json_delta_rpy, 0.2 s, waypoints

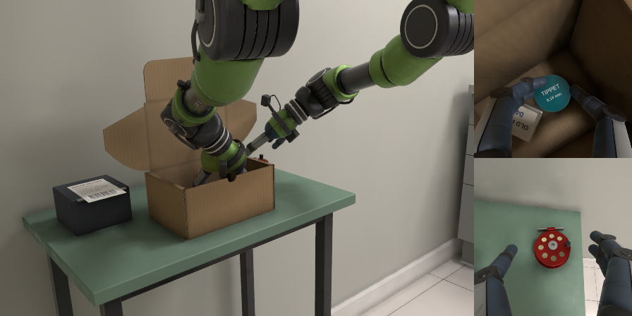R 589 -305 69, 74 -7 -67, 0 -99 11, 113, tips 0 -66 145, 12 64 147, -12 64 147. L 514 -90 23, 35 -26 -90, -73 -68 -9, 43, tips 0 34 145, 12 -17 143, -12 -34 147. Base. Camera -166 586 387, 66 -70 -28, -74 -67 -4

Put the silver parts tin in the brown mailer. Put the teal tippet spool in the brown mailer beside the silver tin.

{"right": {"position": {"x": 9.5, "y": -0.3, "z": -29.0}, "rotation": {"roll": -0.2, "pitch": -0.2, "yaw": 0.4}, "grip": 0.72, "thumb": {"thumb_x": 0.0, "thumb_y": 12.0, "thumb_z": 0.0}, "index": {"index_x": 0.0, "index_y": -12.0, "index_z": 0.0}, "middle": {"middle_x": 0.0, "middle_y": -11.0, "middle_z": 0.0}}, "left": {"position": {"x": -1.1, "y": 0.4, "z": 0.2}, "rotation": {"roll": 0.4, "pitch": 0.0, "yaw": 0.3}, "grip": 0.35, "thumb": {"thumb_x": 0.0, "thumb_y": 2.0, "thumb_z": 0.0}, "index": {"index_x": 0.0, "index_y": -2.0, "index_z": 0.0}, "middle": {"middle_x": 0.0, "middle_y": -1.0, "middle_z": 0.0}}, "base": {"forward": 0.2, "left": 0.2, "turn_left": 0.0}}
